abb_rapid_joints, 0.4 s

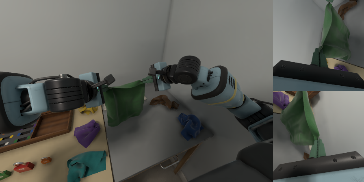R joints 78 51 -43 122 54 -70 -44, 555 -195 1136, 74 38 -55, 59 2 81, 2. L joints 120 28 -94 117 42 -64 4, 544 -1 1140, 77 -37 -52, -56 -2 -82, 2. Torso joints 466. Base. Head -17 37. Camera 158 -26 1398, 76 -24 -60, -30 -96 0
T_ROB_R: MoveAbsJ [77.6,51.2,-42.6,122.3,54.1,-69.8,-43.6], vmax, fine, tool0;
T_ROB_R: g_MoveTo 2.0;
T_ROB_L: MoveAbsJ [120.1,28.1,-94.5,116.9,42.1,-64.4,3.8], vmax, fine, tool0;
T_ROB_L: g_MoveTo 2.0;
Set_torso [465.7];
Set_base [0.0,0.0,0.0];
Set_head [-17.2,37.2];

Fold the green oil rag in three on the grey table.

T_ROB_R: MoveAbsJ [69.1,42.9,-29.4,122.2,51.3,-78.5,-51.0], vmax, fine, tool0;
T_ROB_R: g_MoveTo 3.2;
T_ROB_L: MoveAbsJ [120.4,28.1,-94.3,117.1,42.3,-64.6,3.7], vmax, fine, tool0;
T_ROB_L: g_MoveTo 3.0;
Set_torso [464.4];
